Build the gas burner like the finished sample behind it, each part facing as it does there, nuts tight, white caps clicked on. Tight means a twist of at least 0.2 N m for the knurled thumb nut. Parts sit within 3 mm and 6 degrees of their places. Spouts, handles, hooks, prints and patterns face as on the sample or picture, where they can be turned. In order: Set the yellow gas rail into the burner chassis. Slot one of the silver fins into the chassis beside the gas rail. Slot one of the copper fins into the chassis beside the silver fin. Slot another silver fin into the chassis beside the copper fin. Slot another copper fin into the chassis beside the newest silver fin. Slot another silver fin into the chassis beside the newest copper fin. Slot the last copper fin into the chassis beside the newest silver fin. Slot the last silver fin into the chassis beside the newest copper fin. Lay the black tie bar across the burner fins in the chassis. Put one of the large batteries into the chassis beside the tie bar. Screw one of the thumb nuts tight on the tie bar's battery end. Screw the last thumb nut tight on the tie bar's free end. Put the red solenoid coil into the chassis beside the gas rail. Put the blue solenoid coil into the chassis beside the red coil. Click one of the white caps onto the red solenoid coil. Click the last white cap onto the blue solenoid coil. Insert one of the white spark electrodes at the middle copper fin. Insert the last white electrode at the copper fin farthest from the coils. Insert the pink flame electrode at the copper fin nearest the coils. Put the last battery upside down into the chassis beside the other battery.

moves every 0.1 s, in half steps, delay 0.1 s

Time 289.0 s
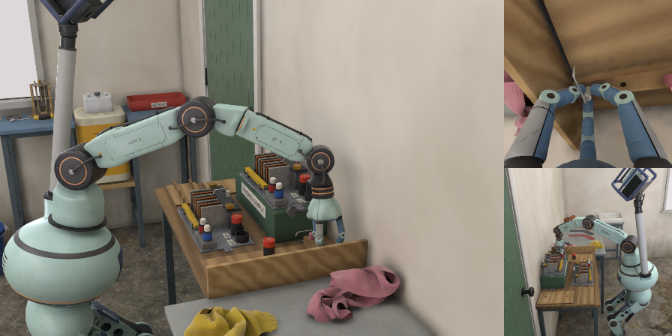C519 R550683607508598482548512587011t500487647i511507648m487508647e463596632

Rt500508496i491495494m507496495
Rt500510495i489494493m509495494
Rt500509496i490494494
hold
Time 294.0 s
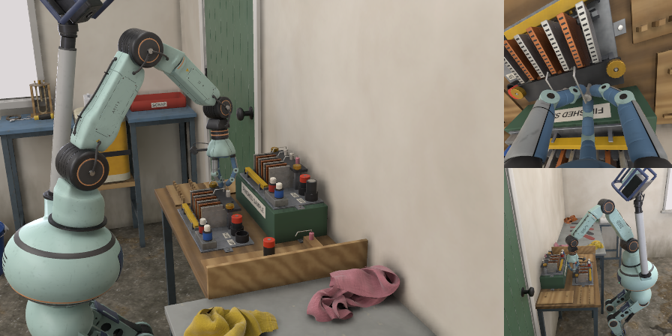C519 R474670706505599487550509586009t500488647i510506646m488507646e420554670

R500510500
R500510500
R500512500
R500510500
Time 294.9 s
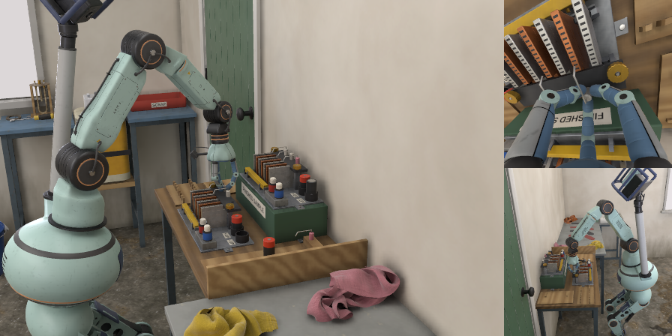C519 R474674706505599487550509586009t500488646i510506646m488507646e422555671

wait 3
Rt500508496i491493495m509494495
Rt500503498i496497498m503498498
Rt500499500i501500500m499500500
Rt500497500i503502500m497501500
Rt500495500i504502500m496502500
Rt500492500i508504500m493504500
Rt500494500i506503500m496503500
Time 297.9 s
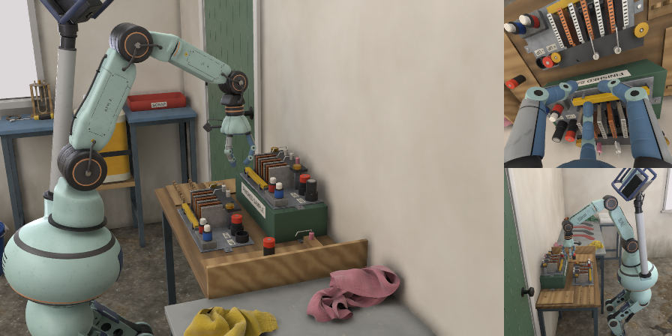C519 R489646690504599490547507588036t500474647i523513647m478513647e416549660

R587486406502496502500
R586492409502496502500
R587498406504496501500
R587506406504496501500
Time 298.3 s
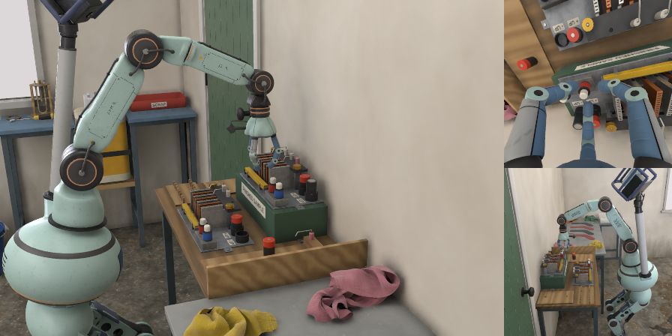C519 R508643669502600494544505590036t500474647i523513647m478513647e425553655

R585514407504496499500
R586524409504496499500
R581536414502496502500
R574550421502496502500
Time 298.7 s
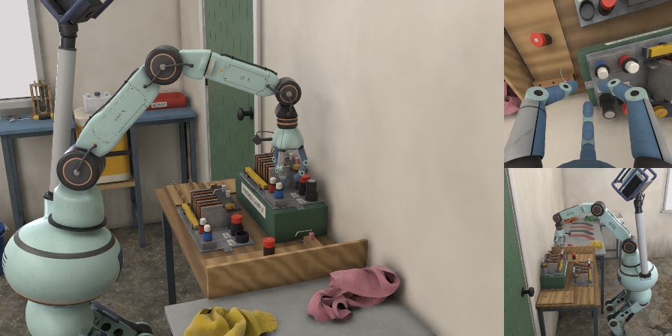C519 R527647649501600497541502591036t500474647i523513647m478513647e440563649

R563566434
R548578448502498500500
R533584464
R522584479502498498500
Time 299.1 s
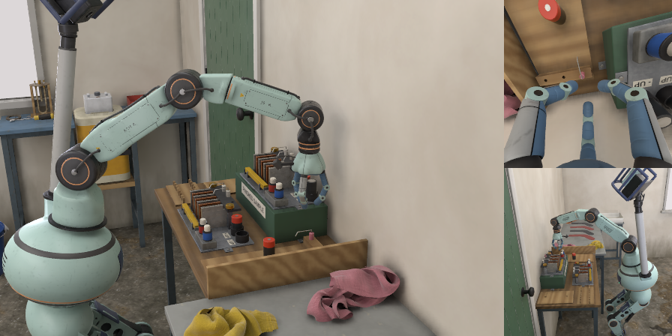C519 R540662635499600499539501592036t500474647i523513647m478513647e454579642

R510568491
R503554495
R500532498
R500516500
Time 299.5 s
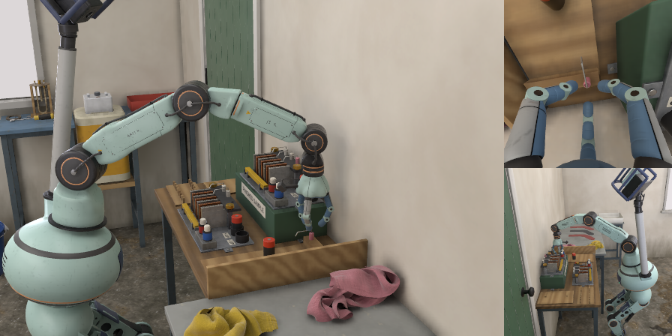C519 R542676633500600500539500592036t500474647i523513647m478513647e459586640

hold
hold
hold
R500510500500502500500t500505500i495497500m505497500
R500522498
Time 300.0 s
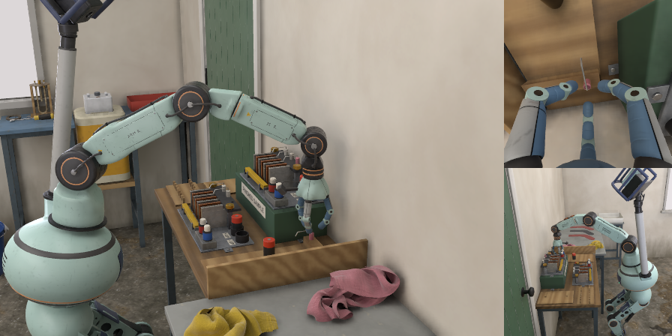C519 R542677633501600500539500592036t500474647i523513647m478513647e459587640

R498528498t500505500i495497500m505497500
R498526500t500505500i494497500m505497500
R500518500500502500500t500505500i495497500m505497500
R500512500t500505500i494497500m505497500
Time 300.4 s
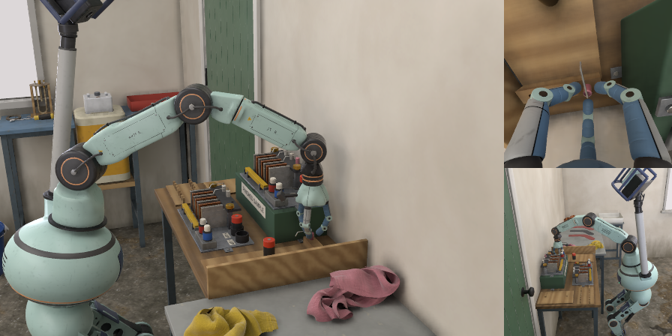C519 R542682633500600500539500592023t500480647i517509647m483510647e460589640

R500506500t500505500i494497500m505497500
Rt500505500i494497499m505497499
Rt500505500i494497499m506497499
Rt500503498i495497497m505497497
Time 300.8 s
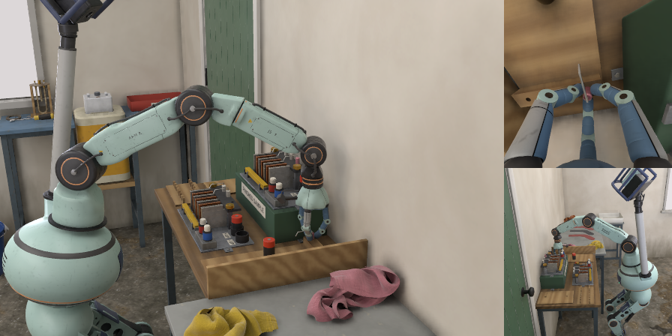C519 R542684633500600500540500592011t500486647i511506648m488507648e461589640

Rt500507496i490494494m510494494
Rt500511493i485491490m515491490
Rt500511494
Ri486492491
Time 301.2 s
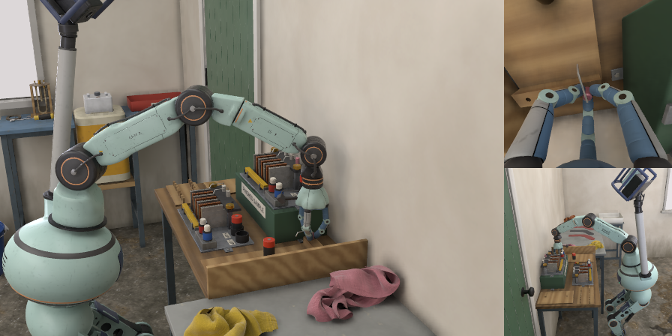C519 R542684633500600500540500592008t500487646i510505647m489506647e461589640

Rm513492492
R500496500
R500492500
R500476500
R500458500
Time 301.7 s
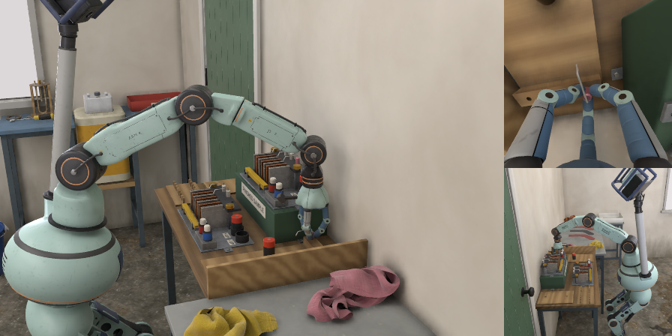C519 R542683633500600500540500592008t500487646i510505647m490506647e461589640

R498432500
R495410505
R486398511
R478400519
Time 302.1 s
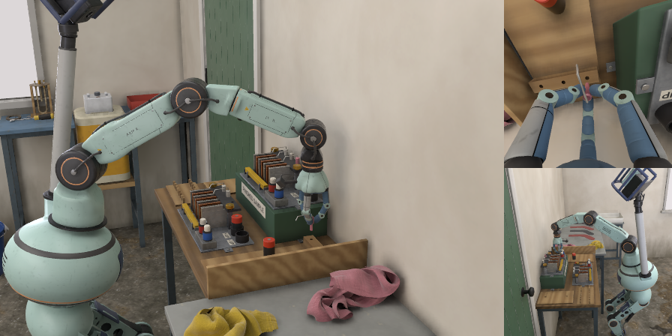C519 R541669634501600500540500592008t500487646i510505647m490506647e457583640

R466410530
R454420539
R440436551500498502500
R429452559
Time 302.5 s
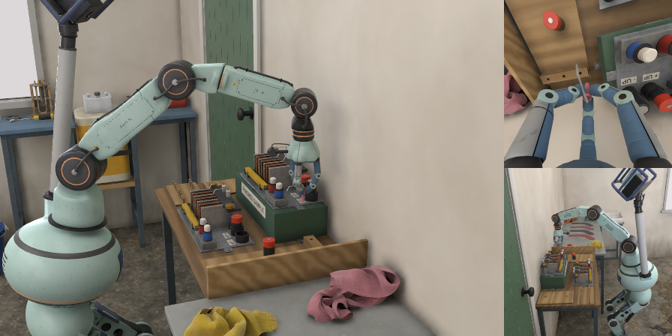C519 R534648640501600500540500592008t500487646i510505647m490506647e448570643

R419470568
R410486574500498500500
R405498579
R405508579
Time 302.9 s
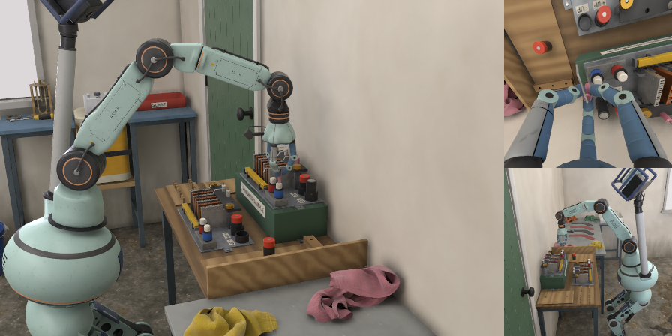C519 R516641654501600500539500592008t500487646i510505647m490506647e432557649

R407518577
R410528574500498502500
R419542568
R433552556
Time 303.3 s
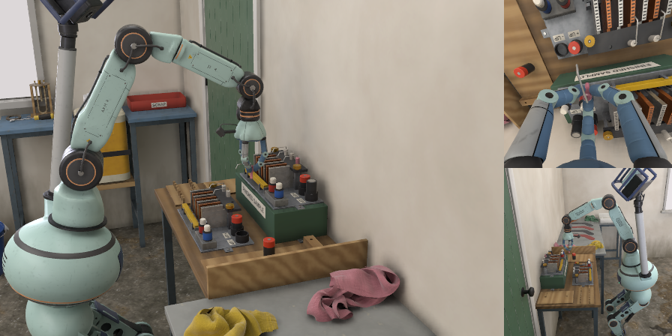C519 R496645671501600499538500592008t500487646i510505647m490506647e417549653

R450562542500500502500
R465566528
R481562517
R494548508
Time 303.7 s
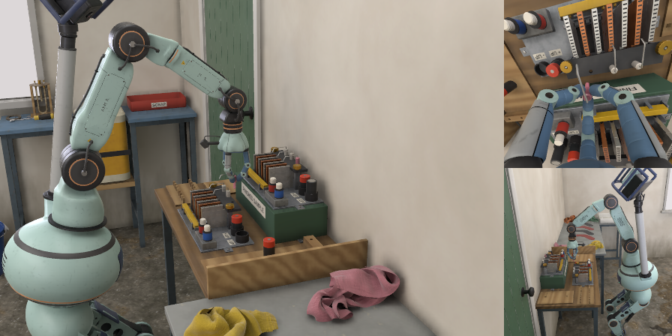C519 R484658681501600499538501592008t500487646i510505647m490506647e416548656

R498528500
R500514500
R500506500i486493492m513491492
R500504500
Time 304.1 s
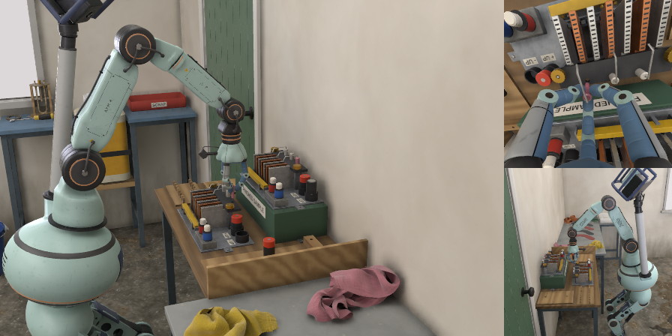C519 R483666682500600499538500592008t500487646i510505647m490506647e419550657

hold
hold
hold
R500502500
R500506500500504502500
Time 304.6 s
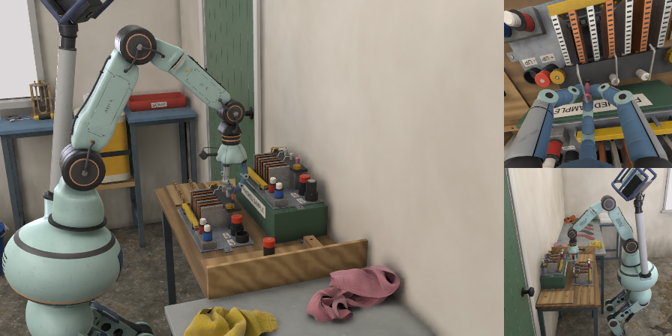C519 R483666682500600500538500593008t500487646i510505647m489506647e419550657

R500510498502506502500
R500512498502506502500
R498512500
R498510502
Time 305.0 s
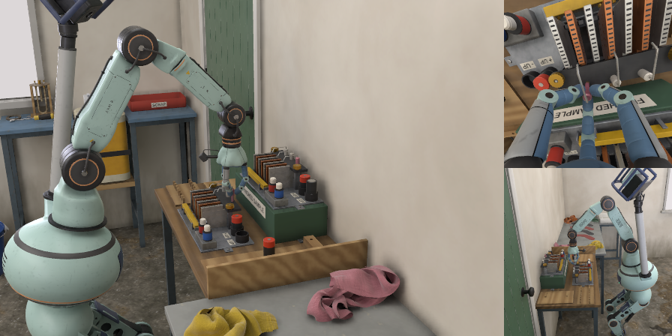C519 R483668682499600501542500591008t500487646i510505647m489506647e420551657

R500510500
R500512500
R500512500
R500510500
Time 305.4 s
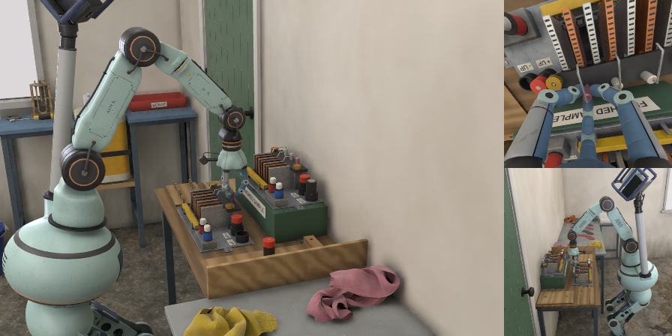C519 R482671682499600501542500591008t500487646i510505647m489506647e422552658

R500510500
R500512500
R500512500
R500510500
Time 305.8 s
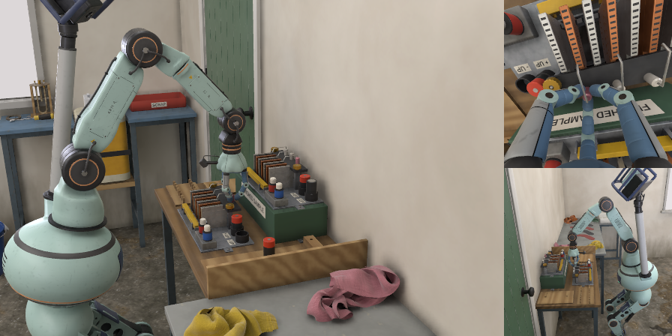C519 R482674682499600501542500591008t500487646i510505647m489506647e423552658

R500506500
R500500500
hold
hold
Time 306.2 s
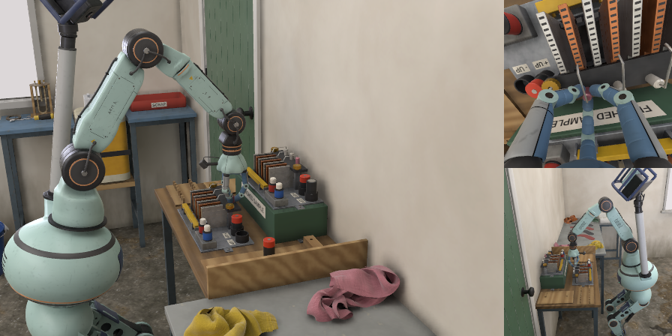C519 R483674682499600501542500591008t500487646i510505647m489506647e424553658

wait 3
Rt500510495i488493493m511492493
Rt500504498i494497497m505496497
Rt500499500i501500500m499500500
Rt500497500i502501500m498501500
Rt500496500i504502500m496502500
Rt500495500i506504500m495503500
Rt500497500
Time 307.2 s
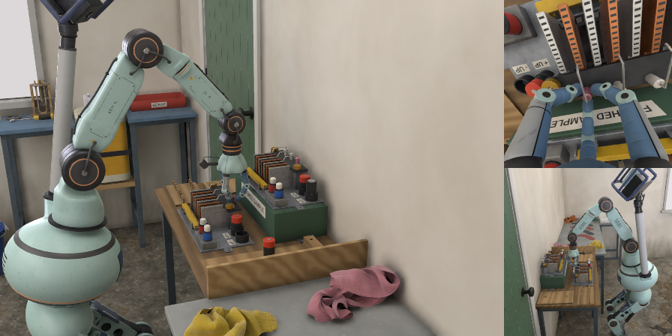C519 R483674682499600501542500591016t500483646i513507647m486508647e424553658

Rt500499500i503502500m498501500
hold
R500494500
R502486498
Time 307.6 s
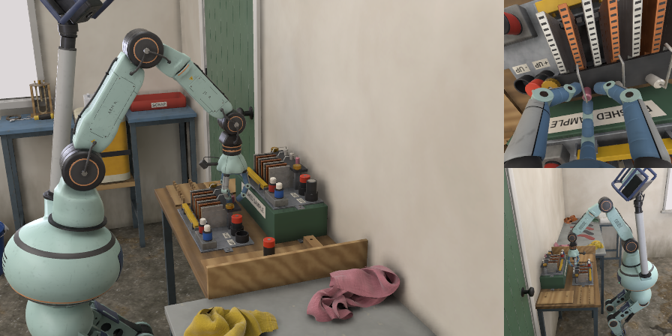C519 R483674682499600501542500591022t500481646i517509647m483509647e424553658

R502478498
R502472500
R500472500
R500476500
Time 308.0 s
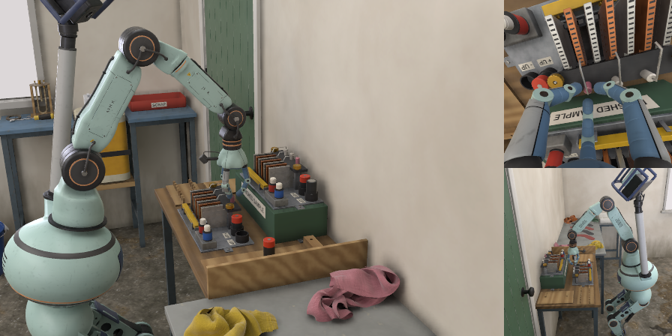C519 R483669682499600501542500591022t500481646i517509647m483509647e421551657

R500484500
R500490500
hold
hold
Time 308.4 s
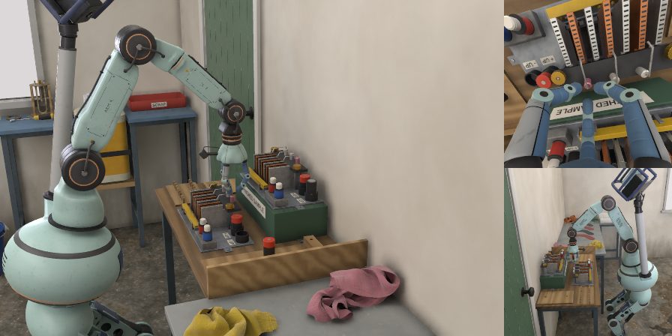C519 R483666682499600501542500591022t500481646i517509647m483509647e419550657

R504486491500506500500t500498500i502501500m498501500
R513472475502514498500t500486500i512507500m488507500
R526472445507526496500t500480500i518510500m482511500
R538480415511540495500
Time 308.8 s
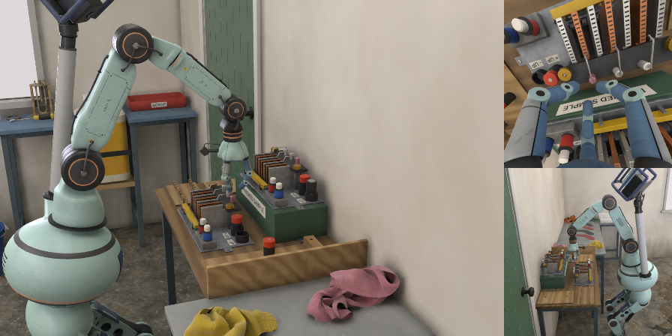C519 R485662678500600502548498588037t500472647i523513647m477513647e418549655

R547492393514552497500
R551502384516556498500t500497500
R551508384516556498500
R551512384516556500500
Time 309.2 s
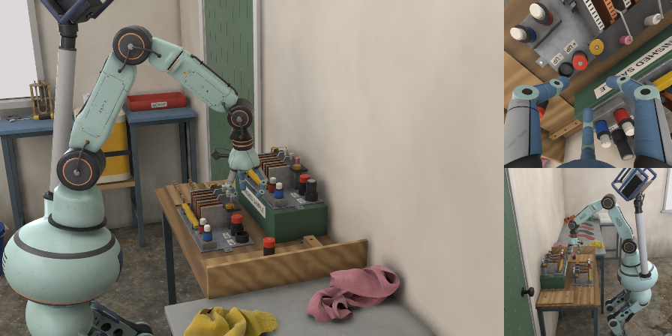C519 R495660654505599513578488562064t500460647i535520647m465520647e420549648

R551518382516556500500
R550524388517552502500
R545528399515546503500
R537532418513538503500
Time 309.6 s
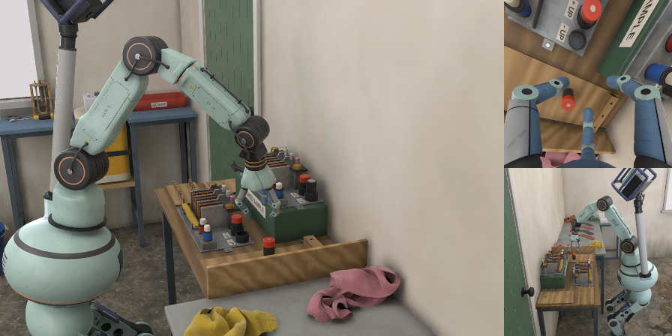C519 R507665629510597524596484523064t500460647i535520647m465520647e430555637

R522536446509526502500
R513536468504516501500
R507526486502508500500
R502514498
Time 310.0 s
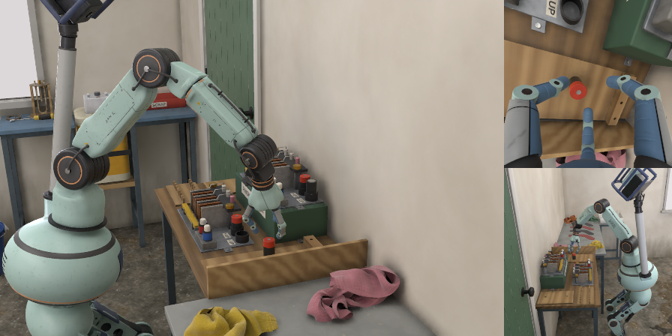C519 R512672619513595528599485505064t500460647i535520647m465520647e438562629

hold
hold
hold
R500510500t500506500i494497500m505497500
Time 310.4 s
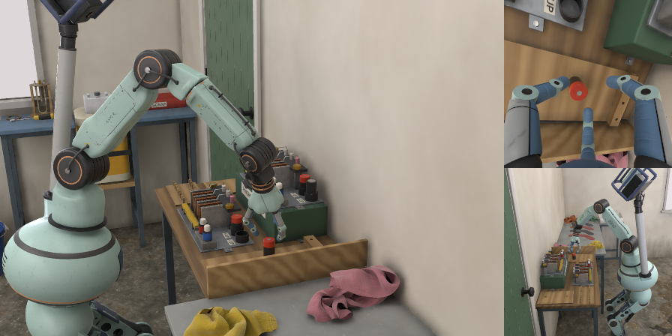C519 R512673619514595528599485504064t500460647i535520647m465520647e439563629

R500522500t500512500i489494500m511494500
R500526500500500498500t500512500i489494500m511494500
R498522500t500512500i489494500m511494500
R498516500t500512500i489494500m511493500
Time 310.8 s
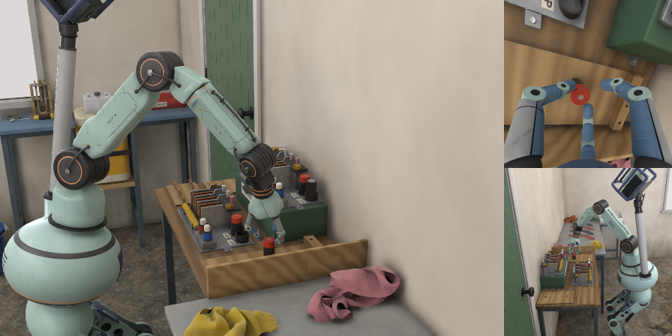C519 R512678619514595527599484504041t500472647i525514647m475515647e440564628

R500510500t500501499i497498498m503498498
Rt500503498i496498497m506495496
Rt500503497m505494496
Rt500507498i495497498m507493497
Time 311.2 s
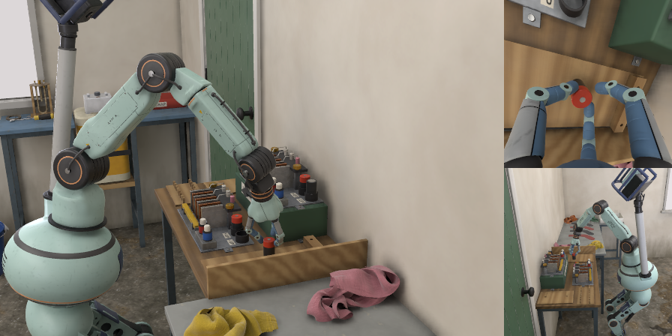C519 R511679618514595527599484504031t500475646i518510645m479514646e441565628

R500502500i496498499m506493498
hold
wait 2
R500498502t500507498i498499500m507490497
R500492500i498499499m507490496
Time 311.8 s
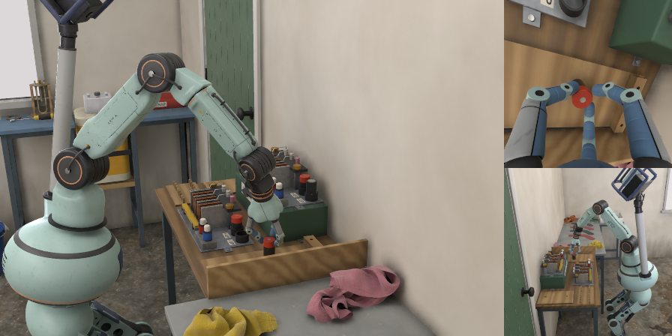C519 R511679618514595527599484504027t500476646i514508644m479515647e441565628

R497478495
R492468483t500508497
R481478463500498500500
R471494447
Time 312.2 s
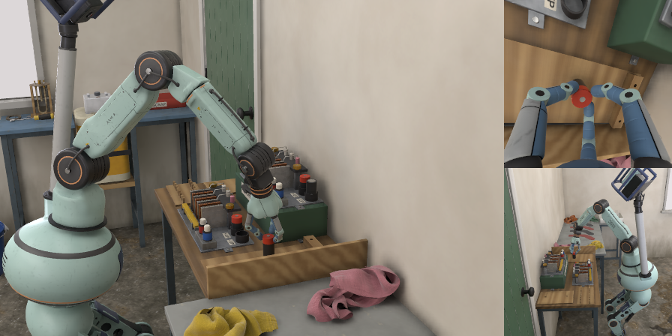C519 R511675617514595527599484505026t500475647i512507643m479514647e439563628

R478516456
R486530475500500502500
R493526489
R499514496
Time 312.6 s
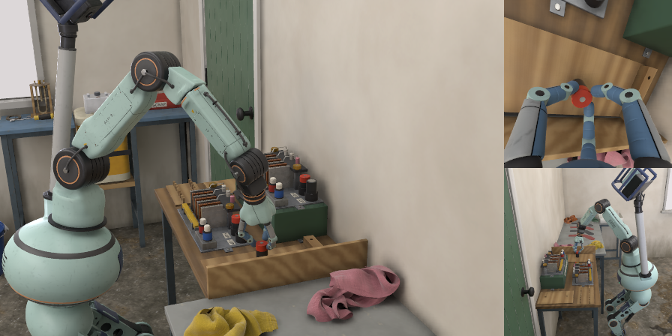C519 R506678608514595528599484505026t500476647i512507643m479514647e439564624

R500504500m507489496
hold
hold
R502502510485500507500m505489497
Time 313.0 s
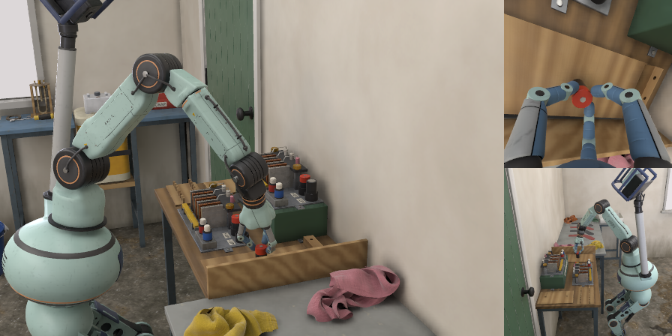C519 R506679608513595528599485505026t500476646i512507643m480514646e439564623

R508502519471500515500t500507498i501500501
R513502528459500520500m504490497
R516506533450500524500i501501501
R518510535445500527500t500507497
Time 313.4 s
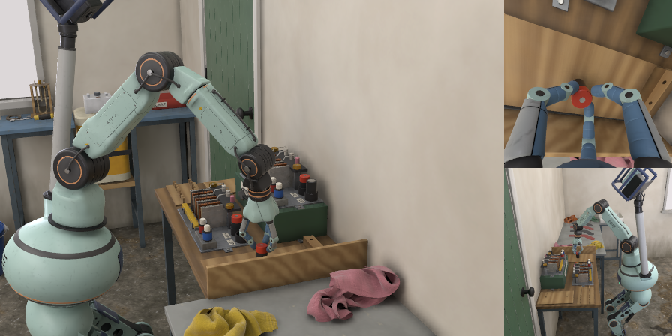C519 R507679610504599510600495507027t500475647i512507643m479514647e440564630

R518514535449500526500
R517516531463500517500
R515516527479500507500
R512516524500500498500t500506498i501500500m505492498
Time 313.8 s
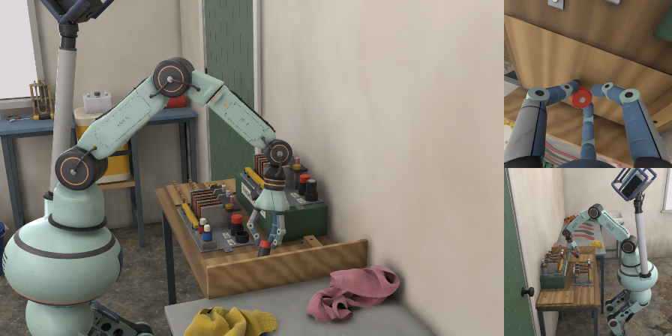C519 R510682617487596475599514506027t500476646i513508644m478513647e448571641

R509518521519500492500
R507520515528500487500m506492497
R507520511531500485500
R504518507527500485500
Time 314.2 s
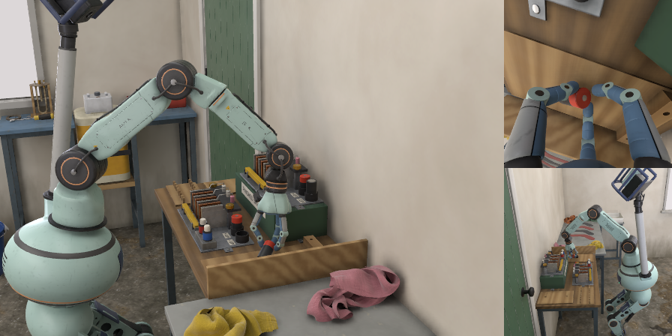C519 R512686622492598483599509507028t500476646i513508644m477513647e449572640

R503514503522500489500
R500508502515500493500
hold
hold
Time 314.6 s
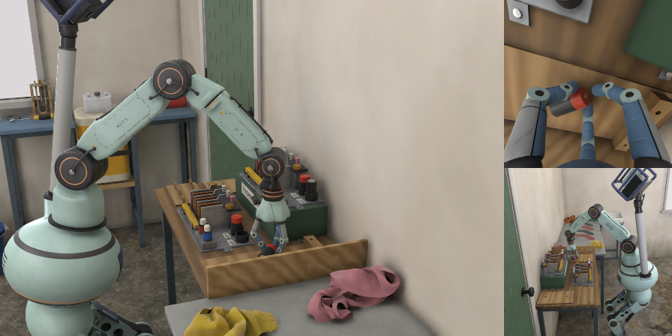C519 R513689623500600500600500507028t500475646i514508644m477513647e448571637

R500500500509500496500t500505498m505494498
R500498498519500492500t500502499m502498499
R496496491530500487500t500499500i501501500m499501500
R493494487541500480500t500497500i503502500m497501500
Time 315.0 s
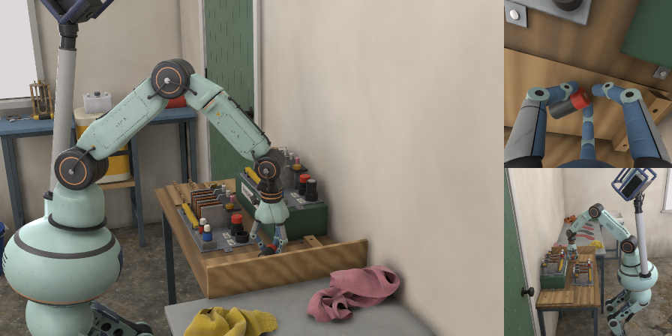C519 R513689623503600507600496507029t500475647i514508644m477513647e447570635

R489494480546500477500t500495500i505503500m496502500
R485494473546500479500t500487500i515508502m490505499
R484498465546500479500t500491500i514508502m493504499
R483500461544500478500i512507502
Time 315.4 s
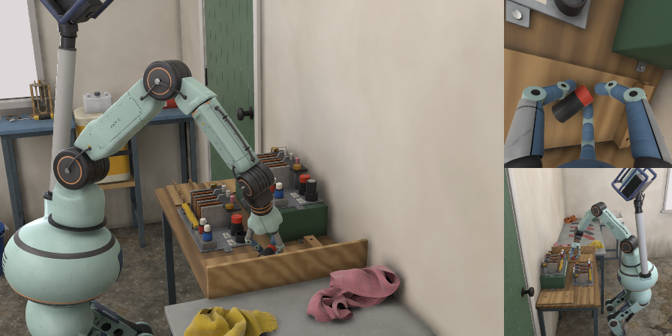C519 R511687620518591538598479503042t500468647i520511644m472516647e445570624

R486504464538500479500
R488506476529500485500
R493506489517500492500
R499502496
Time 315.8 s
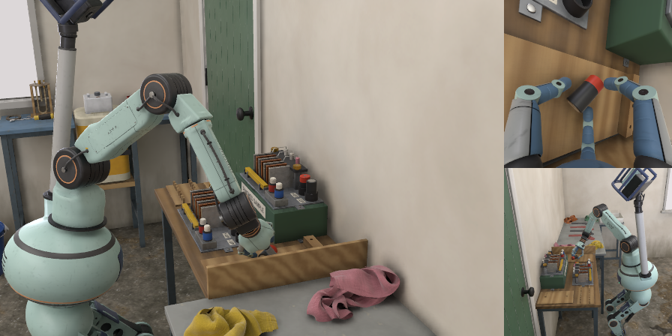C519 R508687613530573562594466495057t500463647i531518646m468519646e446576610

R500500500502500500500
hold
hold
hold
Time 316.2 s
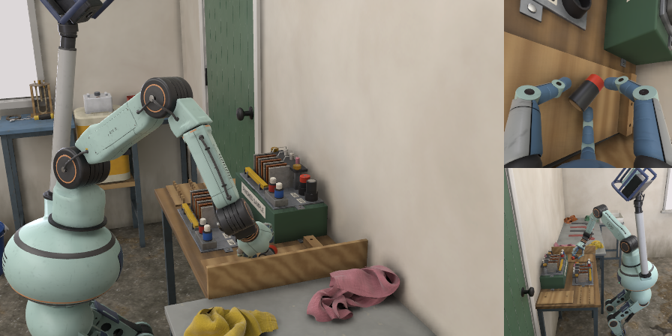C519 R508687613531571564593464494058t500463647i531518646m468519646e446577609

hold
hold
hold
hold
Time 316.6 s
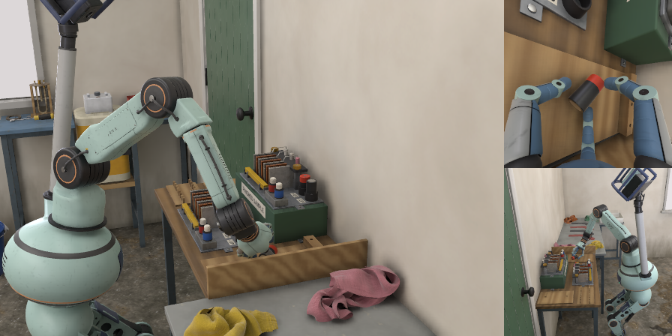C519 R508687613531571564593465494058t500463647i531518646m468519646e446577609

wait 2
R499506496498500500500t500512500i490494500m510494500
R500510492
R500506492498500500500t500512500i490494500m510494500
Rt500512500i490494500m510494500
